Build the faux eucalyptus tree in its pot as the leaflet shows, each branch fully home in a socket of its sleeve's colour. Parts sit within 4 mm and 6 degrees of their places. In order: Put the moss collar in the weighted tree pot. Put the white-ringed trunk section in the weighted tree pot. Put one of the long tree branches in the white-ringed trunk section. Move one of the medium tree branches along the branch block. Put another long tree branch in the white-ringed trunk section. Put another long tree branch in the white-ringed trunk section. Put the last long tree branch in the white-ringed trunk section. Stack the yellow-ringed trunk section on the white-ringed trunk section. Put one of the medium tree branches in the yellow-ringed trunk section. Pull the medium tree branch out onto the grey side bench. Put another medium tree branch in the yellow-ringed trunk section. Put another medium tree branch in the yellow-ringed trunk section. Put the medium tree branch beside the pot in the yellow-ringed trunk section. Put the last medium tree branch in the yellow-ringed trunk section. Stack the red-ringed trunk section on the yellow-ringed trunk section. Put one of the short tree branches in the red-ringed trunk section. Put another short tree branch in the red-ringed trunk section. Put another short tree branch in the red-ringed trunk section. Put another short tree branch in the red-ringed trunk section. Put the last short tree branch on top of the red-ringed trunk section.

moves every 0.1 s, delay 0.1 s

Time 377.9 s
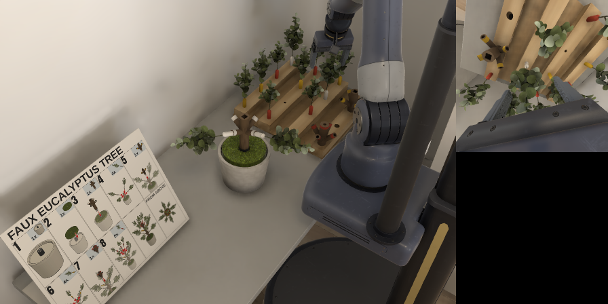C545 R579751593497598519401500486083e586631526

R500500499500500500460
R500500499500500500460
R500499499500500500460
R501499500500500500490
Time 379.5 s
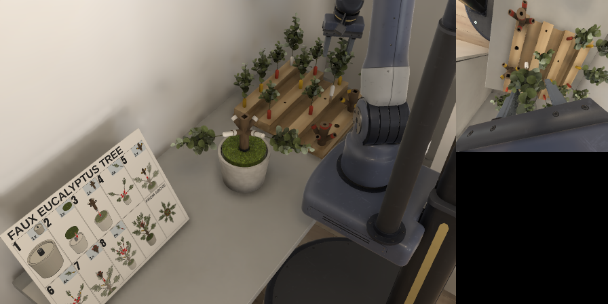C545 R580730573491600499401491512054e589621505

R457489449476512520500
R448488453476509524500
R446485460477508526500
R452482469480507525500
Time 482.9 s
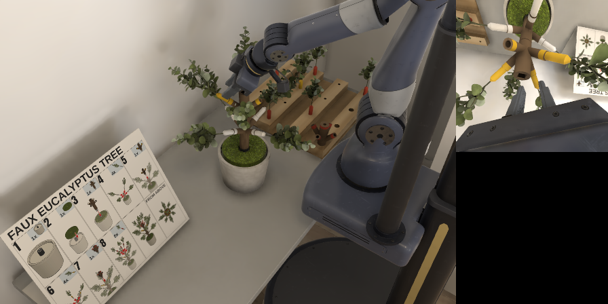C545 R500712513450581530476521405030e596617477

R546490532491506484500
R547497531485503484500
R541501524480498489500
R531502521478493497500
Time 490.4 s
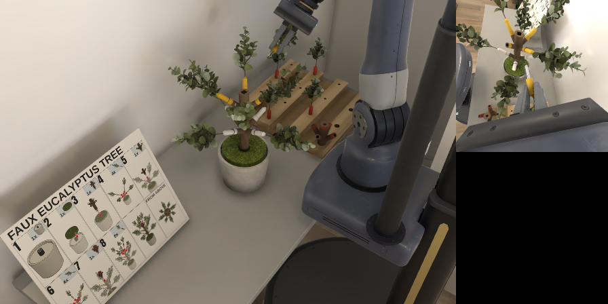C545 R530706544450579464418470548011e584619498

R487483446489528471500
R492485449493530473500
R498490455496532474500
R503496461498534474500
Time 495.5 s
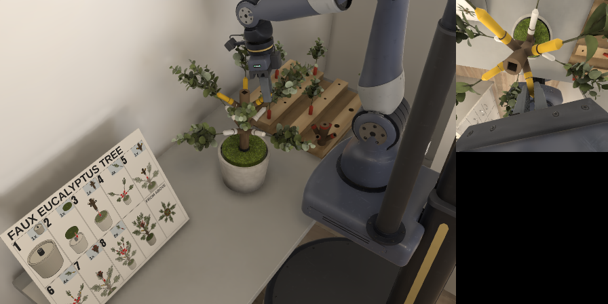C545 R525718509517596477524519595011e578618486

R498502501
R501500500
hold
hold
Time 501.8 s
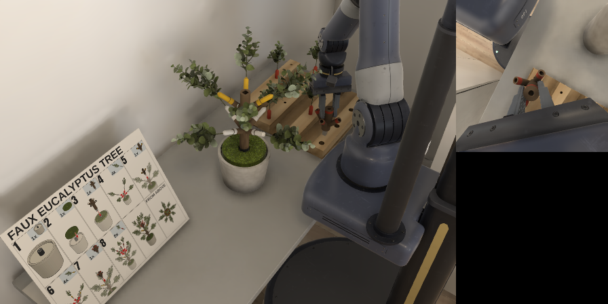C545 R575753540503597476401499486026e584623510

R517443508501502499500
R509444506501503499500
R498447503500503499500
R488449502500503499500
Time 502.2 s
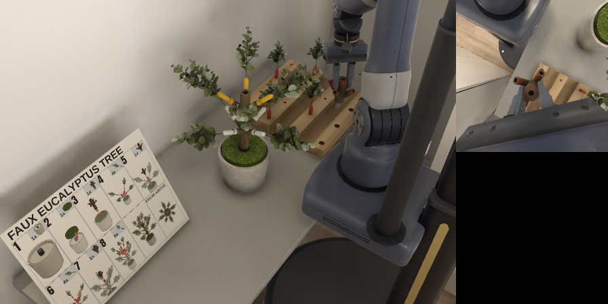C545 R581732543503597477401500489026e588619495

R477451500501502499500
R468453497501502499500
R459455493500502500500
R451458490500502501500
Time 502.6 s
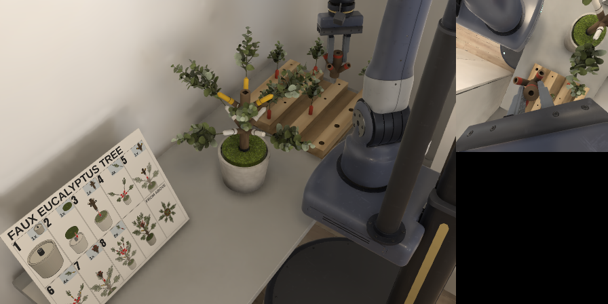C545 R570708543504598479400502493026e590617480

R448465485500502501500
R446470480499503501500
R444478476499503502500
R442485473499503502500
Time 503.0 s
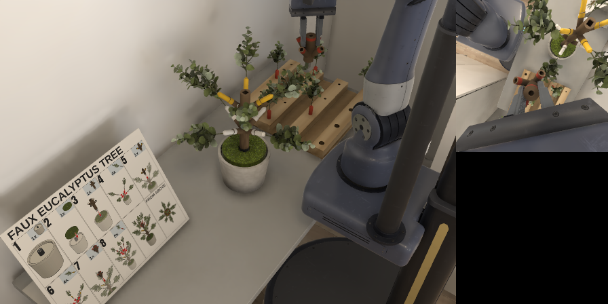C545 R548693536502598479400502497026e590617479

R442491469499504501500
R444496466498505501500
R450499464498504502500
R459500466498504502500
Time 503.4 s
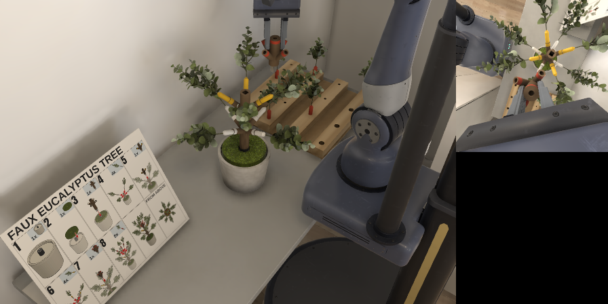C545 R524690522500597478400501502026e586617482

R470500473498503501500
R480501481498502501500
R489501489
R495500495
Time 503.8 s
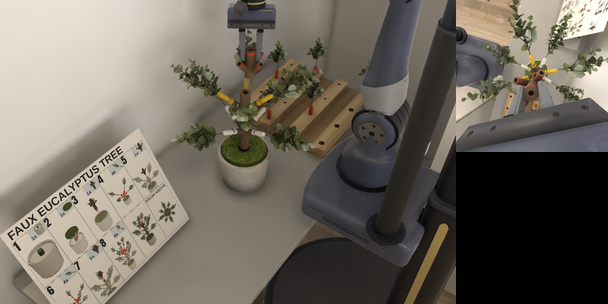C545 R512690512498597476400499506026e584617483

hold
hold
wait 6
R501500500
R500502498499501500500
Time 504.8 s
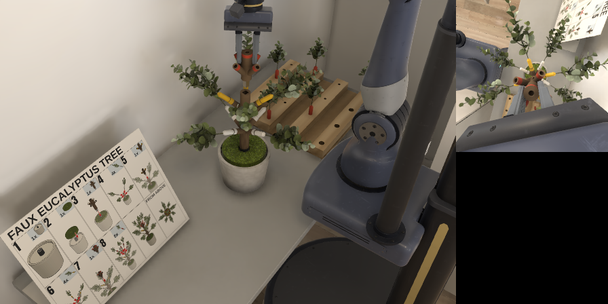C545 R511690511498597475400499506026e584617483

R500503497
R500504498499501500500
R500504498500501500500
R500504499
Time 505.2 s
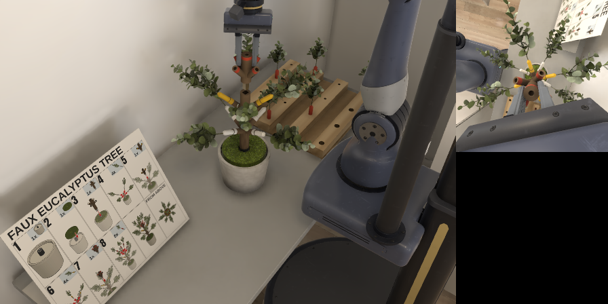C545 R511692510497597474400499508026e583617483

R501503500
R501503501
R501503501
R501504501
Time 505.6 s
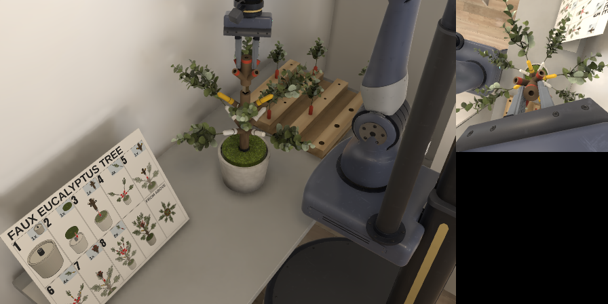C545 R511693510497597475400499508026e583617483

R501504501
R501504500
R501505500
R500505500
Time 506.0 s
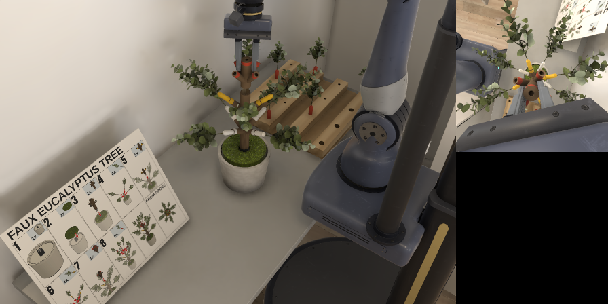C545 R511695510497597475400499508026e583617483

R500505500
R501505500
R501505500
R501505500
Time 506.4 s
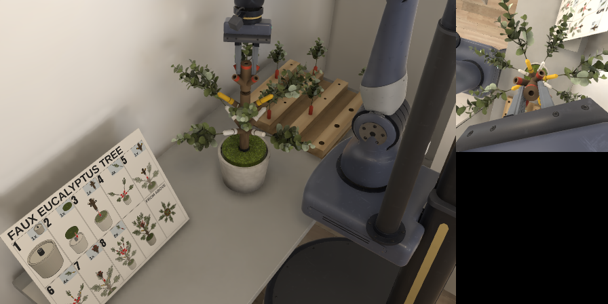C545 R511698510497597475400499508026e582618484

R501505500
R501504500
R501503501
R501503501
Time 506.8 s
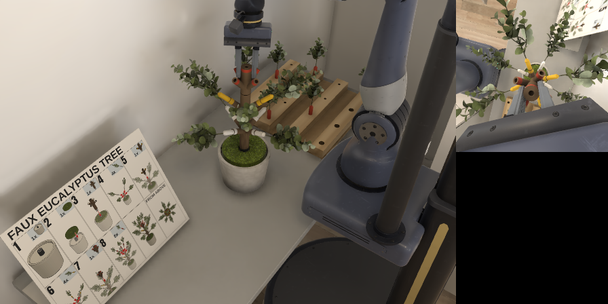C545 R511700510497597475400499508026e582618484

R501503500
R501505500
R500499500
hold
hold
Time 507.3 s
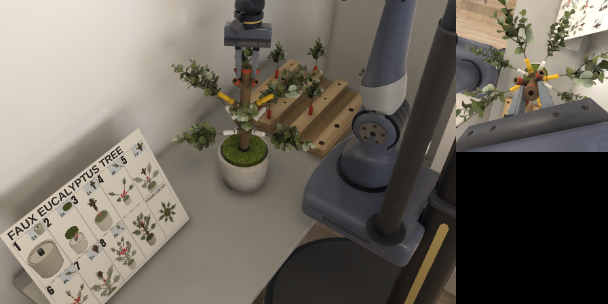C545 R511700510497597475400499508026e581618484

R501500500
hold
hold
R501500500500500500522
hold
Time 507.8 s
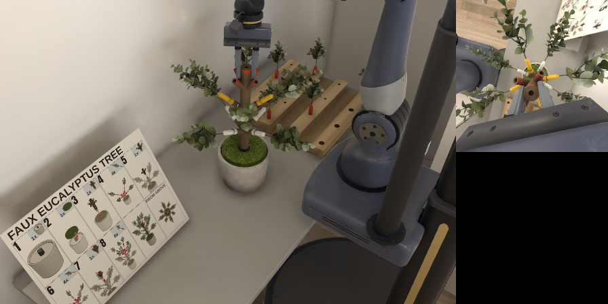C545 R511700510497597475400499508029e582618484

hold
hold
hold
R501494502
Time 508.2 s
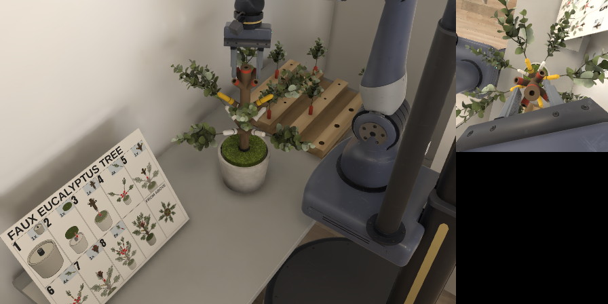C545 R511700510497597475400499508048e582618484

R501487505500500500540
R500479513501500501540
R500474525503500502536
R500476541506501502500
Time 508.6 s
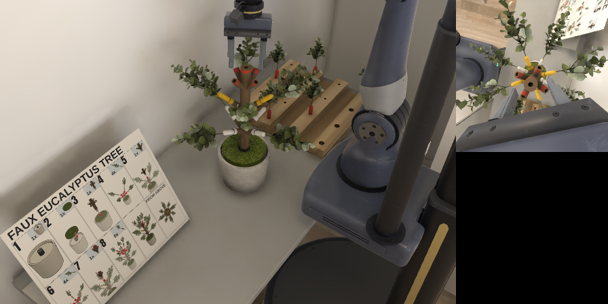C545 R511692516496597477400498508072e582618484

R501483554509501503500
R503492561511501503500
R504500562511502502500
R505509560511501502500
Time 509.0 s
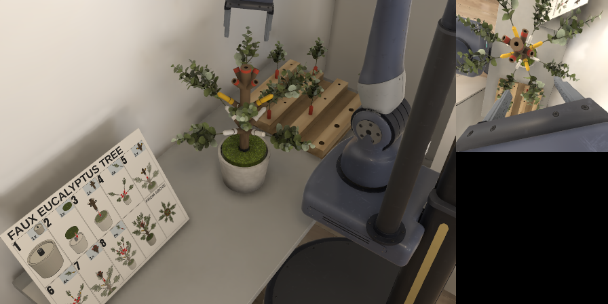C545 R512688541492599491401493509090e578619490

R506517559511501501500
R507525558510500500500
R508533555510500500500
R510538553510499500500
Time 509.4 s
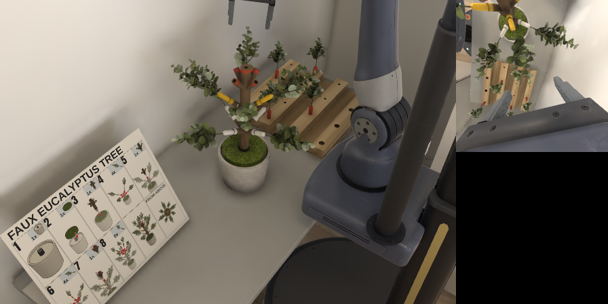C545 R515698566491599505401491509090e573621500

R512540551510499499500
R515542550509498498500
R518542548509497498500
R521543547510497498500
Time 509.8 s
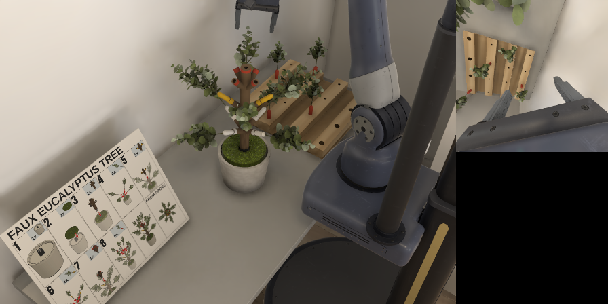C545 R521715588493598518400492505090e569626512

R523543544510496498500
R525544542509496497500
R527542538508496497500
R526539532508495497500
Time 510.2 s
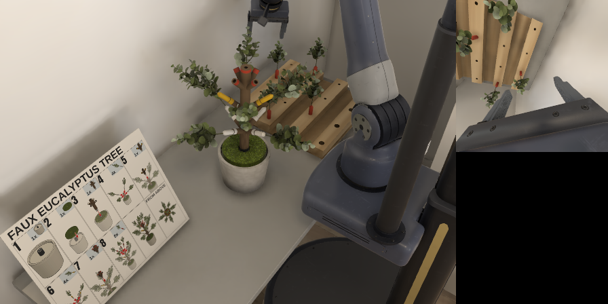C545 R532734606496595529400496498090e567633525

R523534526507495498500
R518526518505496498500
R513518511503498499500
R507509505502499499500
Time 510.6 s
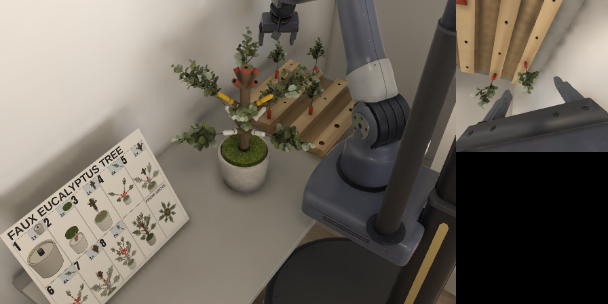C545 R540745615497593536400499492090e568638533

R504504502
R501501500501500500500
hold
R500499499
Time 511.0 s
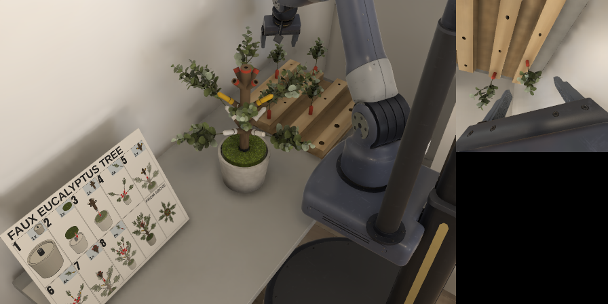C545 R541747616497593537400500492090e568639534

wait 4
R501499499
hold
hold
hold
R500506502
R499515506
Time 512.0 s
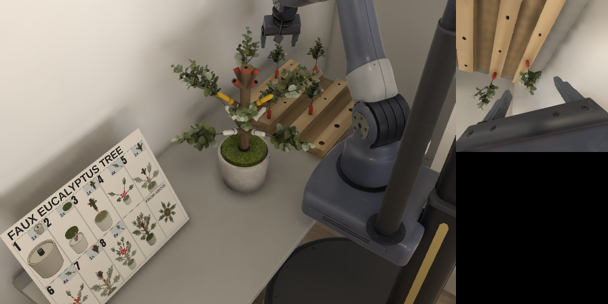C545 R541747616497593537400500492090e568639533

R498526511
R498532514501499500500
R498533514
R498528512
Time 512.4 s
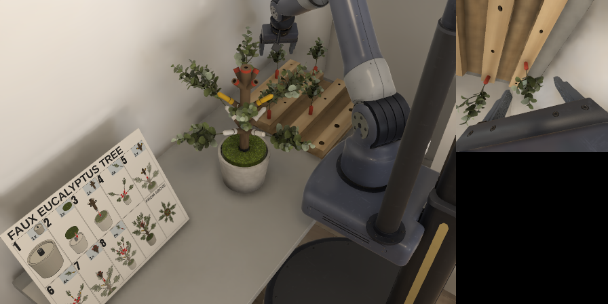C545 R540760622497593537400500491090e565648543

R499518507
R500509503501500500460
R501502501501500500460
R500500500500500500460
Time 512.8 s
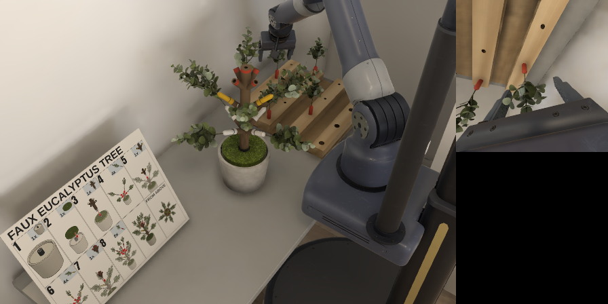C545 R539766624497592538400500491079e564653546

R500499499500500501460
R500499499500499500460
R501499499500500500460
R501499499500500500490
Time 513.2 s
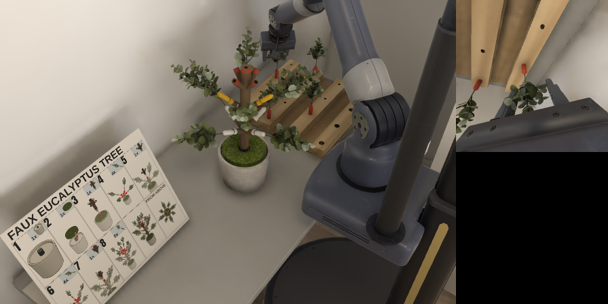C545 R539766624497593538400500490058e564652546

R501499499500500500490
R501498500500500500490
R501495500
R501491499
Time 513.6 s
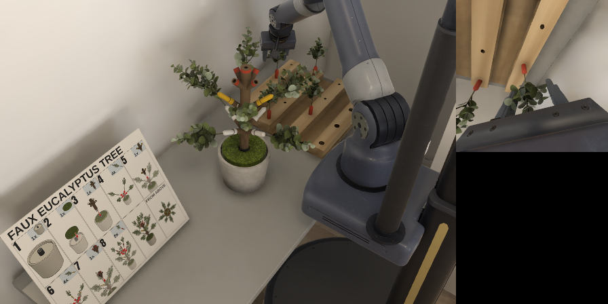C545 R539765624496593537400499491057e564652546

R501483499
R500475499
R492466495
R482461490
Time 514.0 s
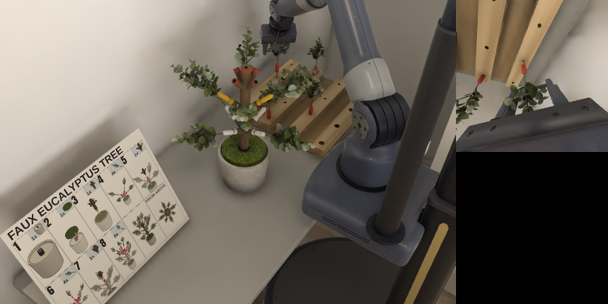C545 R538755623496592538400500491057e565647541

R472457482500499499500
R465454476500498498500
R463456471499496498500
R463459467499494497500
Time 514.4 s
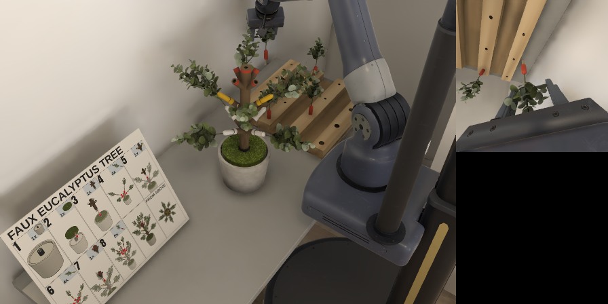C545 R524737614497593538401502488057e562638529

R463461463499492496500
R464465461499491495500
R464467457499490494500
R466470454499488493500
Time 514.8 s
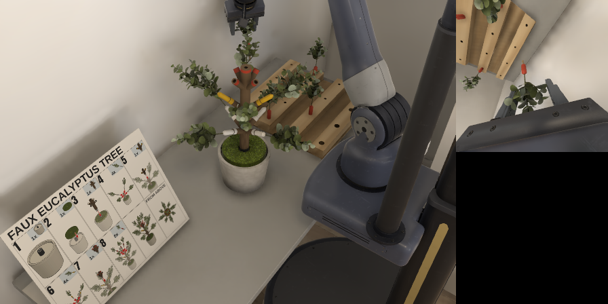C545 R507721597499593537404509475057e558632517

R468472451499486492500
R470473449499484491500
R472474446499484491500
R475474445499484491500
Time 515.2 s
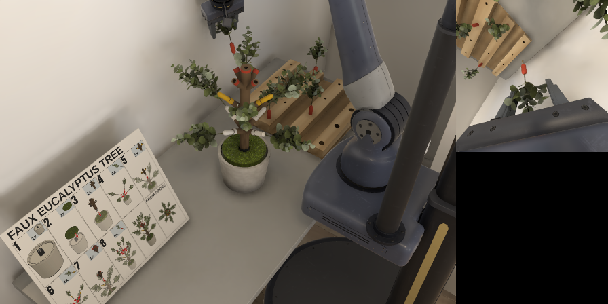C545 R494709575503593536414521454057e556628505

R479473444500484490500
R482472443501484490500
R487472443501484490500
R491471442501484491500
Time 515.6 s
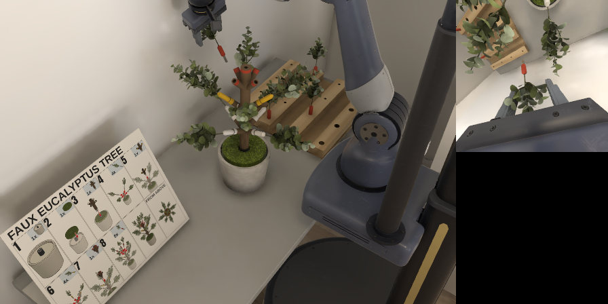C545 R485697550508592539431533435057e556625494

R495470441501485491500
R499470443502485490500
R503469442502485490500
R506470443502486491500
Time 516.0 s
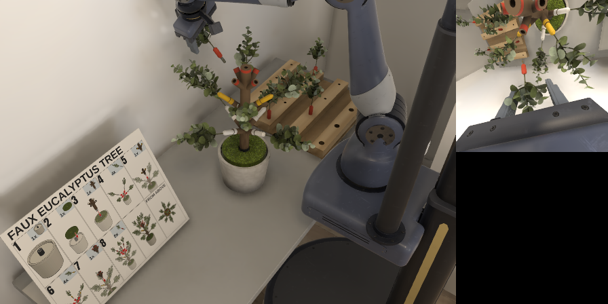C545 R484684525512589544453544423057e560623484

R509473444503486491500
R510481446503487492500
R507492450503489493500
R504504457503491495500
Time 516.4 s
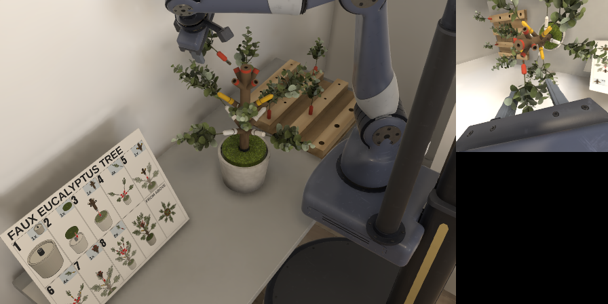C545 R487676503512586550472551419057e563621479

R502508468503493496500
R502507478502495497500
R501505489
R501502496
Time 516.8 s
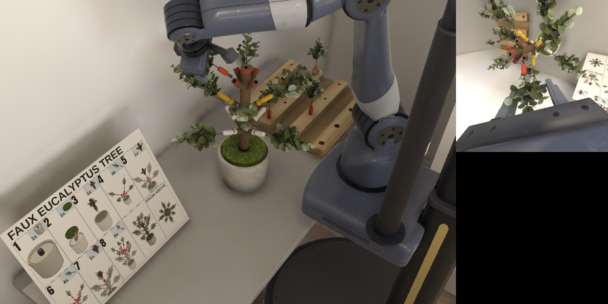C545 R487679490512583555483556419057e563621474

hold
hold
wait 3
R502500502
hold
